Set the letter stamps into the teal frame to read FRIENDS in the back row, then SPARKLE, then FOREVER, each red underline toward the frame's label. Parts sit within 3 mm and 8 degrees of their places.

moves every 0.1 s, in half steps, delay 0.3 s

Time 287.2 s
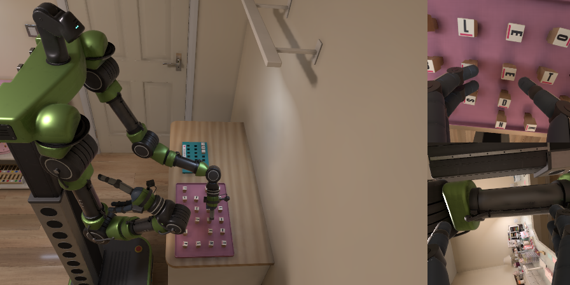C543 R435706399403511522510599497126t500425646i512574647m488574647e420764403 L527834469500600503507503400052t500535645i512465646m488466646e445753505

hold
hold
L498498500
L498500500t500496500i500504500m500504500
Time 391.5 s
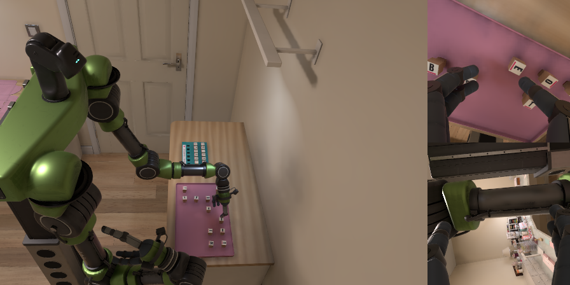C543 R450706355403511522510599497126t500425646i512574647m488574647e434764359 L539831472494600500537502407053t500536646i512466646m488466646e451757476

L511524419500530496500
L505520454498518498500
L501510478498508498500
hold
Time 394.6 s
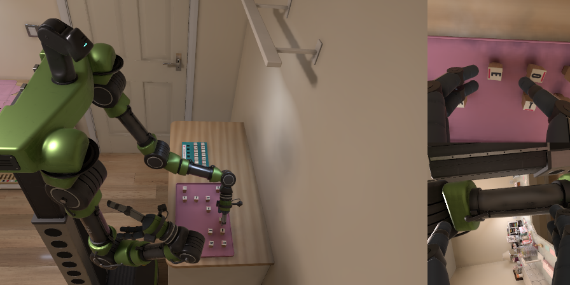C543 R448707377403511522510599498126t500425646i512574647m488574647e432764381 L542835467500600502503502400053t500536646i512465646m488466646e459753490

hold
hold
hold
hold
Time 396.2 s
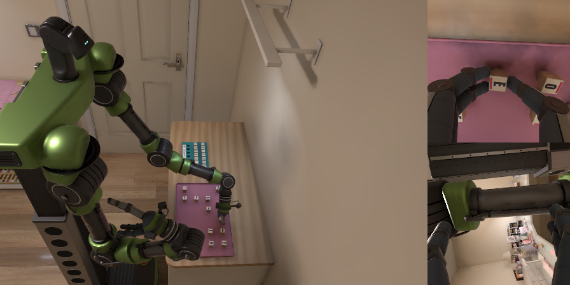C543 R448706378403511522510599497126t500425646i512574647m488574647e432764382 L542842468500600501503501400019t500518646i512482647m488482647e463751491

L498468500i500510497m500510497
L496446504502498500500
L490430527502486500500m500511496
L481428553504474502500
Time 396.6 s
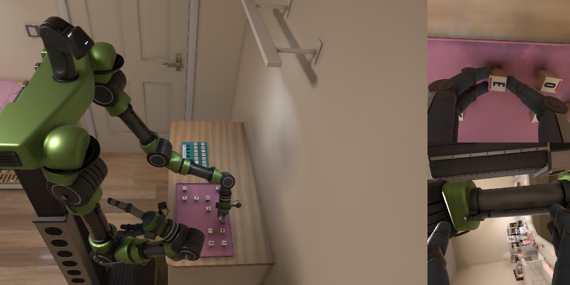C543 R448706378403511522510599497126t500425646i512574647m488574647e432764382 L542841468500600501503501400017t500516645i512482646m488482647e462751491

L476444577506462502500
L473466592506456502500
L469486596506454504500
L467496596506452504500
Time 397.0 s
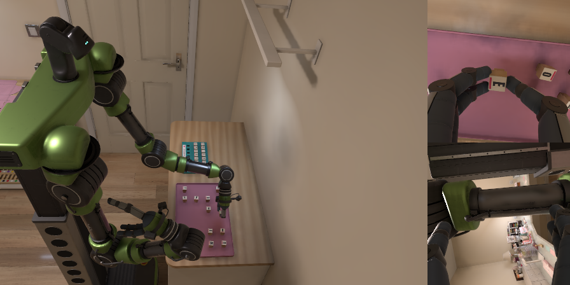C543 R448706378403511522510599497126t500425646i512574647m488574647e432764382 L541831473499600503512503401017t500516645i512482647m488482647e456755492

L467498596506452502500
L465500596504452502500
L465498596504452502500
L463498594504452502500
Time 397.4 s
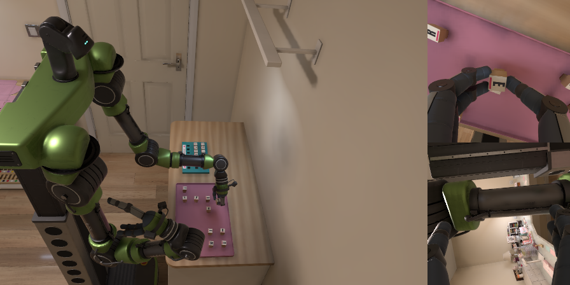C543 R448706378403511522510599497126t500425646i512574647m488574647e432764382 L536829488497600505536506407017t500516645i512482647m488482647e447758495

L461498594504452502500
L461500594504450500500
L461500592502450500500
L461498592502450500500
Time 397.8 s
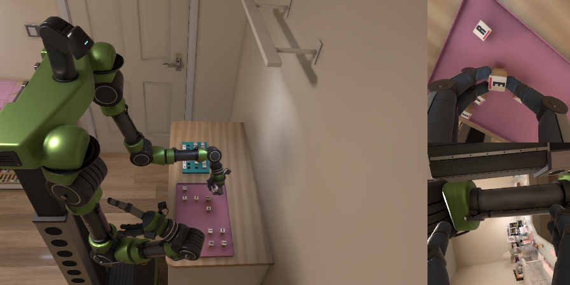C543 R448706378403511522510599497126t500425646i512574647m488574647e432764381 L530829504494600506560508420017t500516645i512482647m488482647e440761498

L459500591502452500500
L459498591502452498500
L457500589502452498500
L457498589500452496500
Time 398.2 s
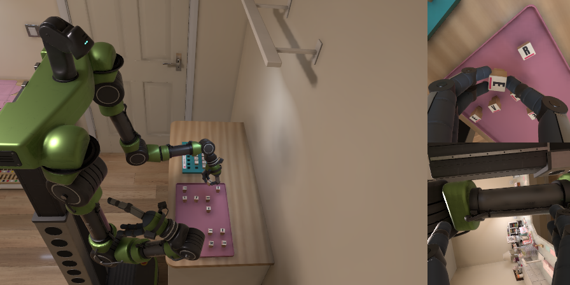C543 R448706378403511522510599497126t500425646i512574647m488574647e432764381 L524829519492600505579509440017t500516645i512482647m488482647e434762500

L455498589500452496500
L455498589502452496500
L453500587502452496500
L455502587502452496500
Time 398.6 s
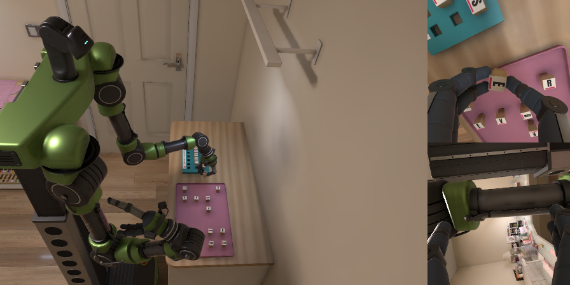C543 R448706378403511522510599497126t500425646i512574647m488574647e432764382 L518829533493600503593508463017t500516645i512482647m488482647e429763500

L455514585500452494500
L457528581500454494500
L465544558500466496500
L478550535500480498500
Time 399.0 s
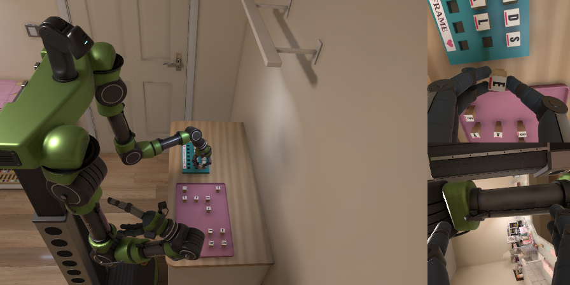C543 R448706378403511522510599497126t500425646i512574647m488574647e432764382 L511829547495600501599505489017t500516645i512482647m488482647e425763501

L489538515
hold
hold
Lt500489496i500511496
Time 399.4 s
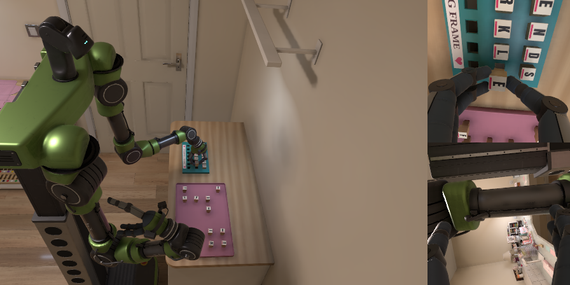C543 R448706378403511522510599497126t500425646i512574647m488574647e432764381 L506836556497600499600503507017t500516645i512482647m488482647e424763502

hold
hold
hold
hold
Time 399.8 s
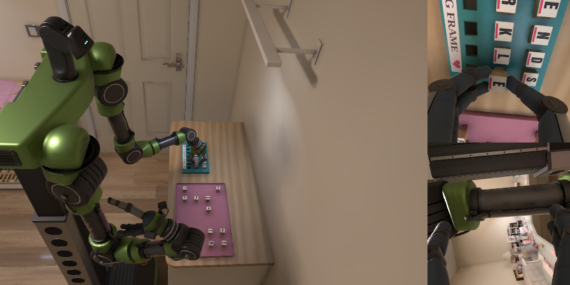C543 R448706378403511522510599497126t500425646i512574647m488574647e432764381 L506837557497600500600503508017t500516645i512482646m488482647e425763502

L502502498500498502500
L504506496500496504500
L504510496
L502512496
L500512500
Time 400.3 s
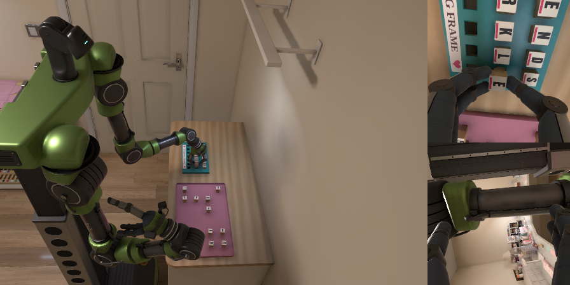C543 R448706378403511522510599497126t500425646i512574647m488574647e432764382 L506838557496600500600504508017t500516645i512482646m488482646e425763502

L498512500
L498514500
L498514500
L498514500
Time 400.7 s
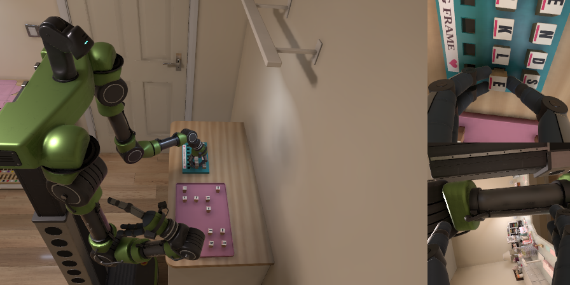C543 R448706378403511522510599497126t500425646i512574647m488574647e432764381 L507840556495600500599505510017t500516645i512482646m488482646e426763503

L498514498
L498510498
hold
hold
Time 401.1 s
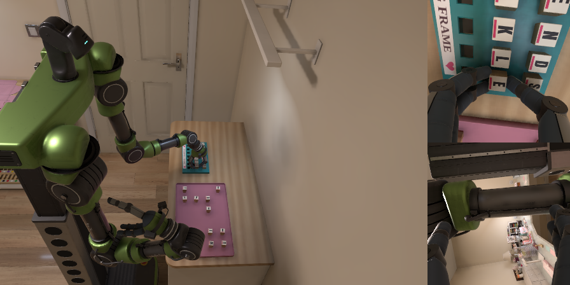C543 R448706378403511522510599497126t500425646i512574647m488574647e432764382 L506842556495600500599505510017t500516645i512482646m488482646e426763503

hold
L498500500t500494498i500506498m500506498
L498498500t500499500i500501500m500501500
L498494500t500501500i500499500m500499500
L498488498t500503500i500497500m500497500
L496468496t500504500i500496500m500496500
L493450488t500508500i500493500m500493500
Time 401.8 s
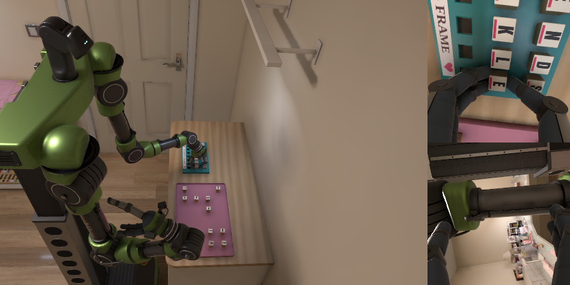C543 R448706378403511522510599497126t500425646i512574647m488574647e432764382 L506843556495600500599505510018t500517645i512482646m488482647e427763503

L486438461502500498500t500516500i500486500m500486500
L476440427
L466458398502502496500t500510500
L461476382
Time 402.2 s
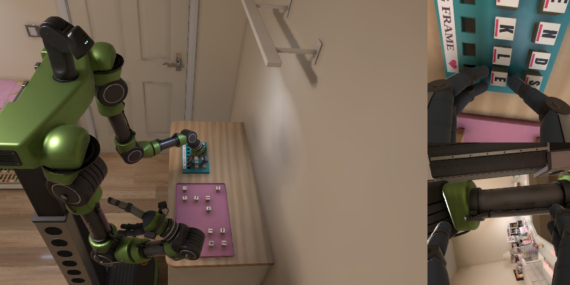C543 R448706378403511522510599497126t500425646i512574647m488574647e432764381 L506839556495600500599505510026t500521645i512478647m488478647e425763502

L457490374
L455496372500502496500
L453504375498504496500
L453512381
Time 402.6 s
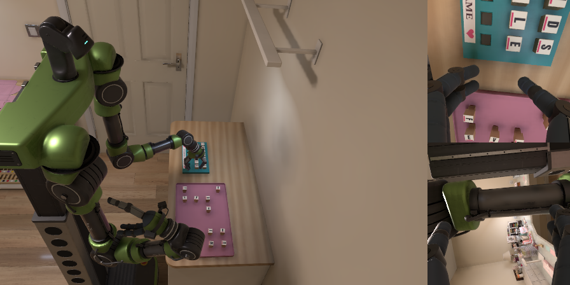C543 R448706378403511522510599497126t500425646i512574647m488574647e432764382 L502832542497600501600503509052t500535645i512466647m488466647e414764494

L460522404498504498500
L470528434498504500500
L482524463
hold
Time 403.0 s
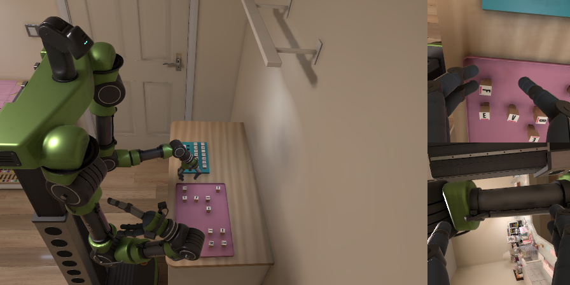C543 R448706378403511522510599497126t500425646i512574647m488574647e432764381 L495832522498600501600502508053t500535645i512465647m488465647e400763487

hold
hold
hold
L498512500t500496500i500504500m500504500
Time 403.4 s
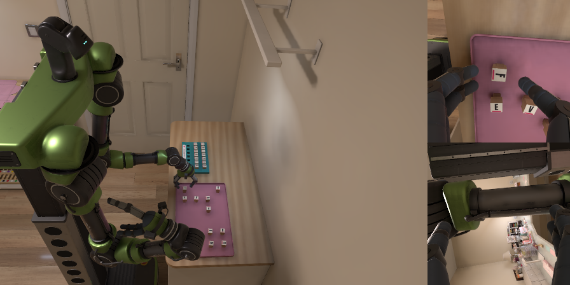C543 R448706378403511522510599497126t500425646i512574647m488574647e432764381 L491836513498600500600502506053t500535645i512465647m488465647e394762487

L498524500498500500500t500488500i500512500m500512500
L500532500i500512500m500512500
L500532502t500488500i500512500m500513500
L500522500t500489500i500512500m500512500
